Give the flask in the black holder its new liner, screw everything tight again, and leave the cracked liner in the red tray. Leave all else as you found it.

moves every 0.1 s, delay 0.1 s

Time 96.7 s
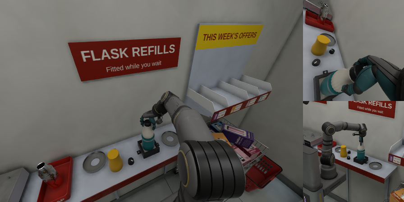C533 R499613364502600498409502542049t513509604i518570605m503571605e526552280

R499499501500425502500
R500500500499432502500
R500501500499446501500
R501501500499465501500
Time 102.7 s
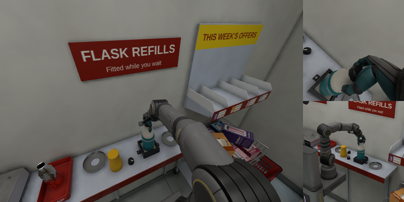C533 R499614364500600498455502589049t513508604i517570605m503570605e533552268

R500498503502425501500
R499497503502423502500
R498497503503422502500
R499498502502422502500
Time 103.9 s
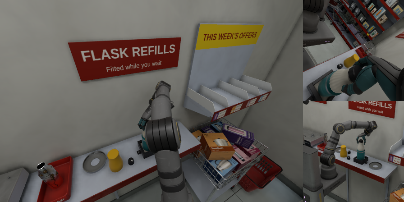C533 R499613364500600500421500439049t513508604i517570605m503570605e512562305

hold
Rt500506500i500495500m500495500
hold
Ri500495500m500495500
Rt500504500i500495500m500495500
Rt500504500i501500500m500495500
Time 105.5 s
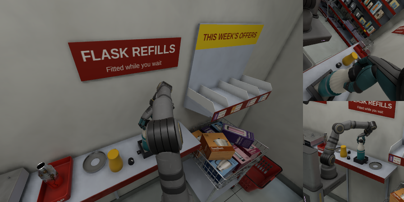C533 R499613364500600500412501452035t512516604i518564605m503563605e513560302

R500502500500567501500t503520495
R501503500500569501500t503522494i500486497
R501503500499570501500t504524494i500484497m501492498
R501504500499570500500t504525493i499484496m501491498
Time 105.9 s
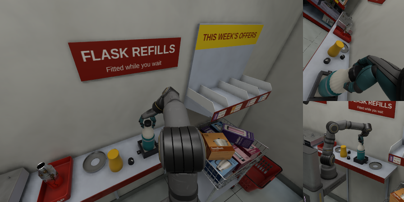C533 R499614364501600500401501516035t512516604i518564605m503562605e521553287

R500503500500569500500
R500503501501567500500
R499502501502567500500
R499503501502567500500
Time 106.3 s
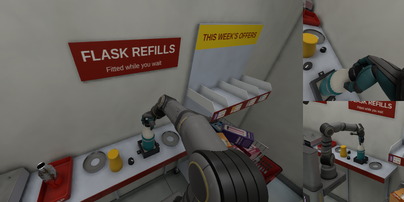C533 R499614364501600498437502577035t512516604i518564605m503563605e533552272

R499503501501568500500
R500503501501567499500
R500503501501563499500
R501503502501554499500t506523494
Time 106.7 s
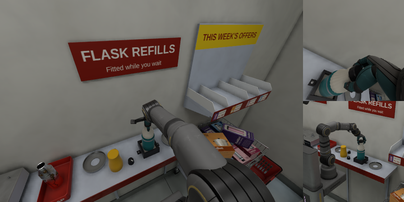C533 R499614364499600499501501600035t511517604i518564605m503563605e530552267

R502503502501537499500
R502502501t510523494m500489497
hold
Rt514524494
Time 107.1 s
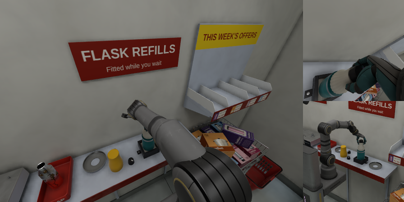C533 R499614364499600501544499590034t506517604i519563605m504564605e526551271

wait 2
Rt510516497i498490498m499493498
Rt502504500i500498500m500498500
Rt500499500i500501500m500501500
Rt500499500i500501500m500501500
Rt501498500i500502500m500502500
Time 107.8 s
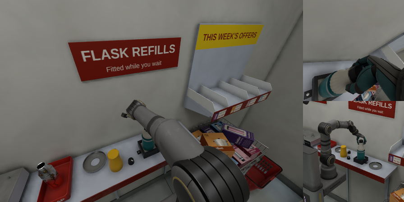C533 R499614364499600501547499588037t506515604i520565605m504565606e525551272

Rt500498500i500502500m500503500
Rt502492500i499507500m500507500
Rt504488500i499513500m500511500
Rt505485500i499515500m500514499
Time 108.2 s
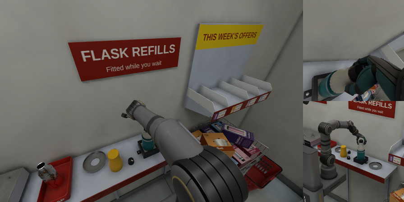C533 R499614364500600500547500588047t507510604i519569605m504570606e525551272

Ri499509500m500509500
Rt503494501
hold
hold
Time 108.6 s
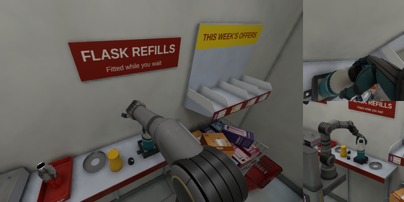C533 R499614364500600500547500588071t511498604i518581605m504581605e525551272

hold
R500496501
R500483501499496500500
R498467500500490500500
R493448496500477500500
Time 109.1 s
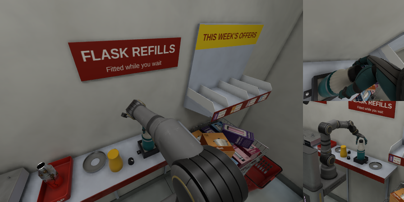C533 R499613364500600500547500588071t512498605i518581605m504581606e525551272

R483443490500466500500
R463458478500457500500
R445481467500453500500
R431502458500451500500
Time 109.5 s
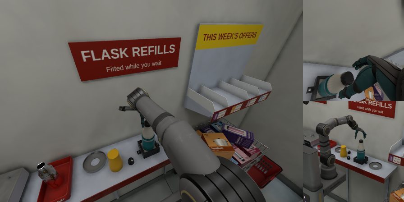C533 R495598362500600500520500598071t512498605i518581605m504581606e528552266

R427515455500451500500
R428526455500451500500
R432537458499452501500
R442552464499453501500
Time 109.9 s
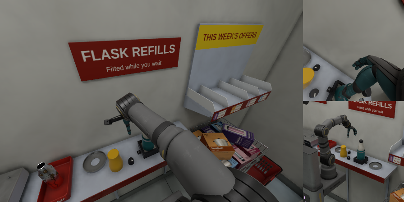C533 R474600349501600500470500595071t512498605i518581605m504581606e532552263

R454561472499459501500
R471560482500471501500
R484550490
R494534496
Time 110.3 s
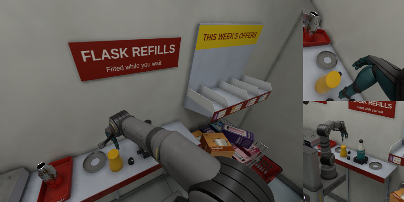C533 R458616339500600500431500573071t512498605i518581605m504581606e531552267

R498519499500498500500
R500509500
R500504501
hold
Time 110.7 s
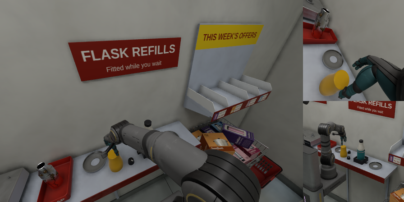C533 R456624338500600500427500569071t512498605i518581605m504581606e529551270

hold
hold
R499513500
R498527500
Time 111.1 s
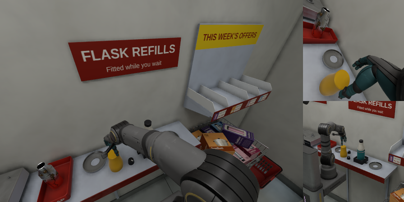C533 R456625338500600500427500569071t512498605i518581605m504581606e529551270

R498539500
R499541500
R500531501
hold
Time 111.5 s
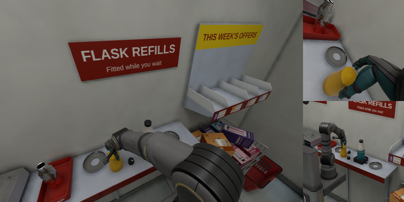C533 R456636338500600500427500569071t512498605i518581605m504581606e526551273

hold
hold
R501501500
hold
Rt500501500i500497500m500498500
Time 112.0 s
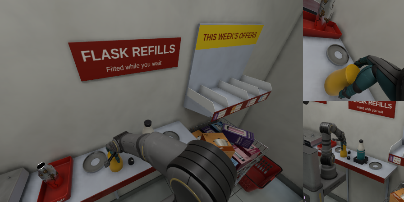C533 R456639338500600500427500569071t512498605i518581605m504581606e524551274

Rt500503500i500495500m500496500
Ri500495500m500496500
Ri500495500m500496500
Rt500502500i500495500m500495500
Rt500502500i500495500m500495500
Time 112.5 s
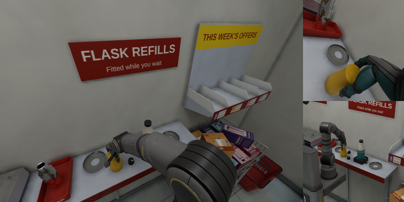C533 R456639338500600500427500569063t512500605i518576605m504577606e524551274

Ri500495500m500495500
Rt500502500i500495500m500495500
Ri500495500m500495499
Rt500502499i500495500m500495499
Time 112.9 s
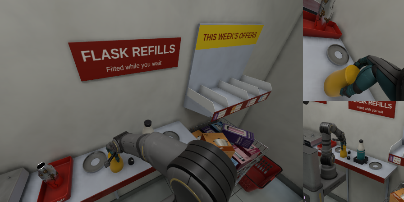C533 R456639338500600500427500569055t513503605i518570605m504571606e524551274

Rt500497499i499500500m500495500
Ri500501500m500495500
Rt500506500i500497500m499500500
Rt501520500i500489499m500498499
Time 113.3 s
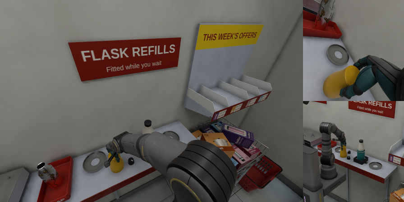C533 R456639338500600500427500569054t512500604i517568605m504566605e524551274

Rt502532497i500482497m500494498
Rt502532496i499480496m500490498
R500498501t502531495i499479495m500488497
R500490501
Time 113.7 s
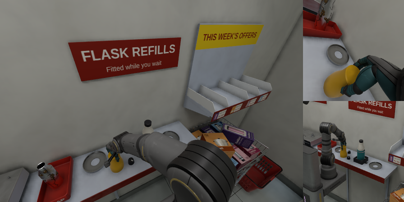C533 R456639338500600500427500569049t513505605i518566605m503567605e524551274

R500478501i499479495
R500460501500499500500
R500444501500497500500
R500431501500488500500
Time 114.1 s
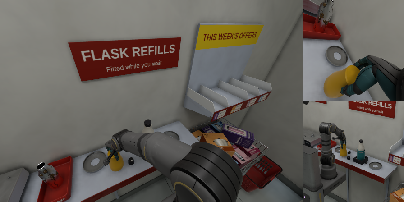C533 R456634338500600500427500569049t513505605i518566605m503566605e526551273

R501422501500479500500
R502417501500471500500
R505415503500467500500
R513418508499465500500
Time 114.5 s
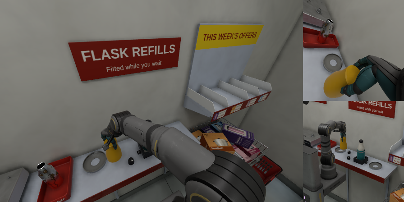C533 R456612338500600500417500556049t513505605i517566605m503566605e531551269

R524422515499465501500
R539433524499465501500
R551444531500465501500t501531494
R561458538501465500500
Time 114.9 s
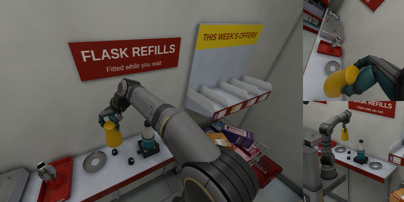C533 R461588341500600500403500524049t513505605i517566605m503566605e529551273

R564469540501466500500
R555481534500472500500
R541489525500479500500
R529495518500486500500
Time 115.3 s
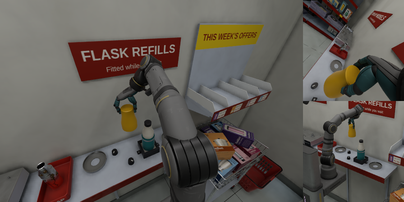C533 R479576352500600500401500489049t512505604i517566605m503566605e520553285

R522496514500489499500
R520496513500491499500e491510525
R519496512499491499500e493511525
R518498512499491500500e504510525
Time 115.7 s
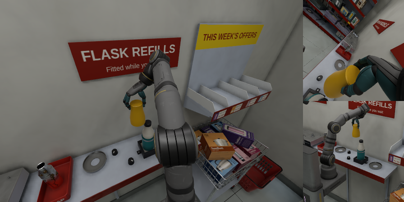C533 R487575357500600501403500475049t512505604i517566605m503566605e517556294

R519501512499490500500e517509525
R521509513500487500500e527509524
R523516514500485500500e532510524
R523522514500483500500e535513524
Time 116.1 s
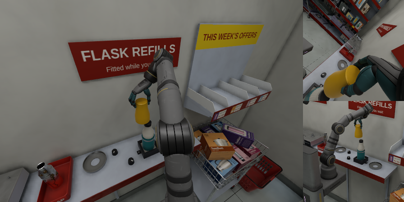C533 R493575360500600500406500465049t512505604i517566605m503566605e519559301

R519531511500481501500e531511518
R512542507501479501500e522507511
R506545502501482501500
R501542500
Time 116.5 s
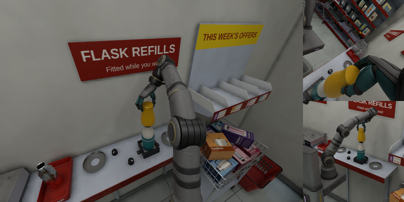C533 R499584364500600499415500448049t512505604i517566605m503566605e529562308

R500530499
R500519500
hold
hold
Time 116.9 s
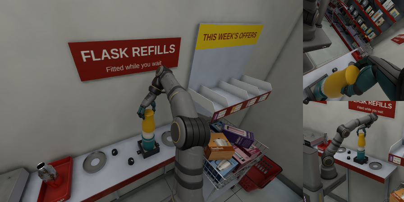C533 R499595364500600500421500439049t512505604i517566605m503566605e530562307

hold
R500500500
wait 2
R498506498
R497512496
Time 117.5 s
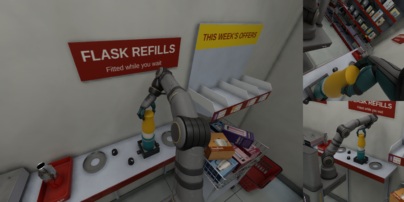C533 R499596364500600500421500439049t512505604i517566605m503566605e530562307

R497518496
R499521497
R500522499
R500521500
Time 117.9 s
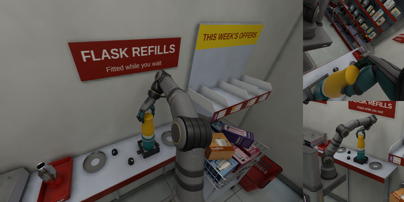C533 R498600363500600500421500439049t512505604i517566605m503566605e530561305

R500517500t500531495m501489497
R500513500
R500508500
hold
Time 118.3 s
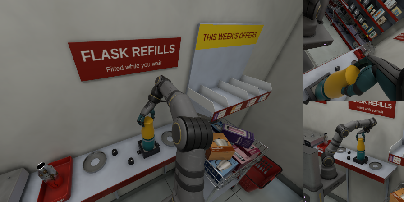C533 R498606363500600500421500439049t511505604i517566605m503566605e530560305

R500502500
Rt503532495
hold
hold
R500501501500515500500
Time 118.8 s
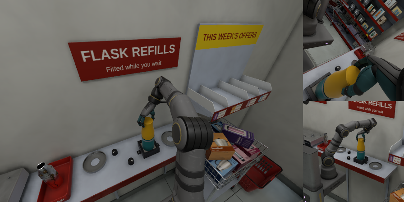C533 R498607363500600500420500439049t510505604i518565605m503566605e530560305

R499501501500532500500
R499501502500552500500t505532495
R499501503500566500500
R499502504499574500500
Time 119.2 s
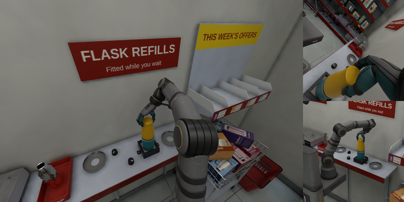C533 R498607363500600501406500467049t511504604i518565605m504566605e530558299

R500502504499577500500
R501502503500578500500
R501502503500579500500
R502502503500579500500
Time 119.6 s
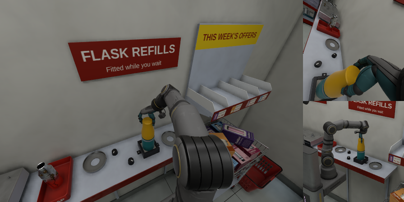C533 R498607365501600500410501544049t512504604i518565605m504566605e526552281

R502502502501579500500e473503452
R502501502501579500500
R502501502501578500500
R502502502501578500500e450512488
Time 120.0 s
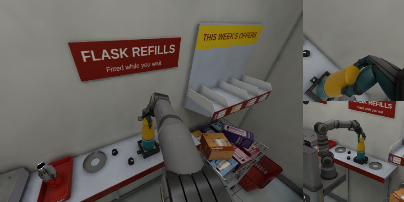C533 R498607365500600499471501596049t512505604i518565605m504566605e519552265

R502502502501579500500
R503502501501579499500e436521514
R503502501500579499500
R503502500500573499500
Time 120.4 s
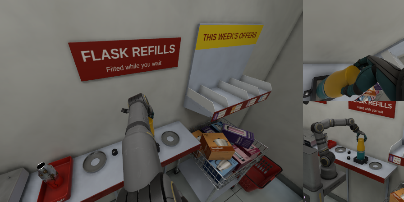C533 R499607365499600500549500587049t512504604i518565605m504566605e504556263

R502503500500563499500
R502503500500543500500
R501502500499525500500
hold
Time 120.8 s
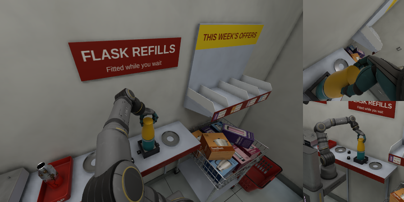C533 R500607365500600501591499542049t512504604i518565605m504566605e488564273

hold
hold
hold
Rt503525497i499485497m500492498
R500501501500498500500t501508500i500495500m500497500
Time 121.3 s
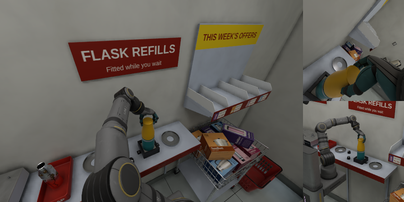C533 R500608365500600500593500536049t512504604i518565605m504566605e486565275

Rt500499500i500501500m500501500
R500501501500497500500t500499500i500501500m500501500
R500501501500494501500t500498500i500502500m500502500
R500501501500488501500t500498500i500502500m500502500
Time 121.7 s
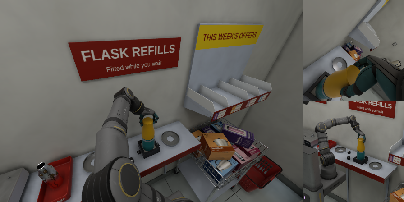C533 R500608365500600500593500537052t512502604i518568605m503567605e486565275

R500500500500476501500t500495500i500507500m500507500
R500499500500463500500i500509500m500509500
R501499500500448500500t500499500
R500499500500436500500t500502500e555475468
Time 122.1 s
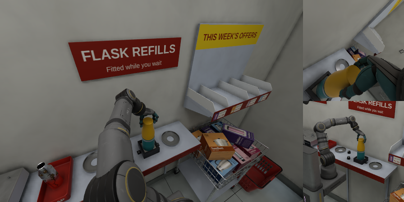C533 R500608365500600500584500554063t512498604i518574605m503573605e490562271

R500501500500429500500
R500502500500426500500t500502500
R500502501500425500500
R500502501501425500500
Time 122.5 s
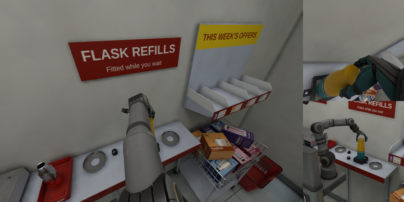C533 R499607365499600499531501595065t512500604i518577605m503577605e507555262

R501501502501424500500
R501501502501424500500
R501500502502424500500
R500499502502423500500
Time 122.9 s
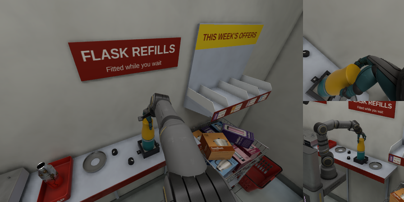C533 R499607364500600498455502589064t512500604i518577605m503577605e521552266

R500499502502423501500
R500499501501423501500
R500499501501423501500
R500499500500425501500e512520566
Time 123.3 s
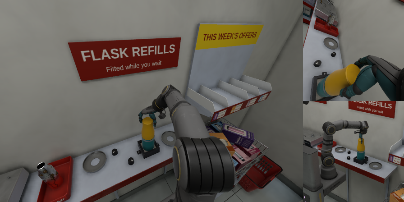C533 R499607364501600500404501530064t512500604i518577605m503577605e526552282

R500500500500431501500
R501500500499440501500
R501500500500458501500
hold
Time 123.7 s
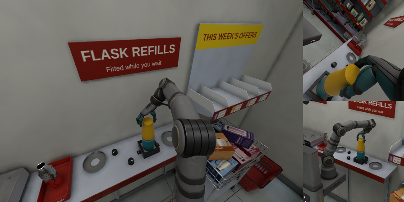C533 R499607364501600500410501457064t512500604i518577605m503577605e529558301

hold
R500499500
hold
hold
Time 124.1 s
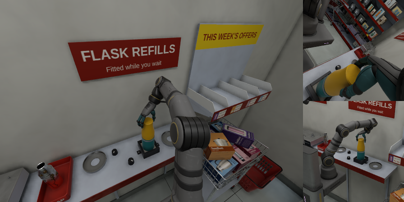C533 R499607364500600500421500439064t512500604i518577605m503577605e529561305

Rt500503500i500497500m500497500
Rt500505500i500495500m500495500
Rt500505500i500495500m500495500
Rt500505500i500495500m500495500
Rt500505500i500495500m500495500
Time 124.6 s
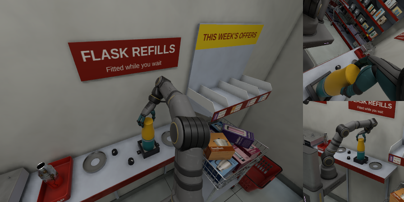C533 R499607364500600500421500439056t512504604i518573605m503573605e529561306

Rt500505500i501500500m500495500
Rt501500500i500501500m500499500
Rt501511500i500493500m500498500
Rt501523497i499484498m500494499
Rt502532494i499479497m500490498
R500500500500503500500m501489498
R500500500500516500500t502531493i500479497m501488498
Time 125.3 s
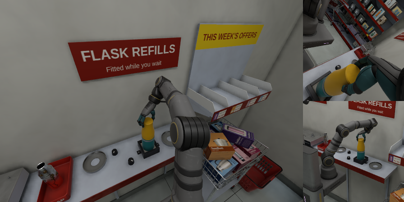C533 R499607364500600500421500439049t513509605i518571605m503570605e529561306

R500500500500533500500
R500501500499552500500
R500501500499566500500
R500501500500574500500
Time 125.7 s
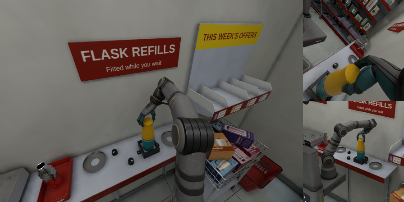C533 R499607364500600500408501461048t512509605i519570605m504569605e529558300

R501501500500578500500
R501502500500579500500
R501502500500579501500
R501502500501579501500
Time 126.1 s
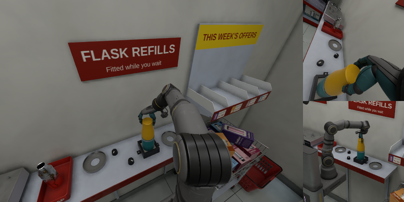C533 R499607364501600500407501538048t511509605i519570605m504569605e526552280

R500502500501579500500t505531493
R500501500501579500500e468506463
R499501501501579500500
R499502501501579499500
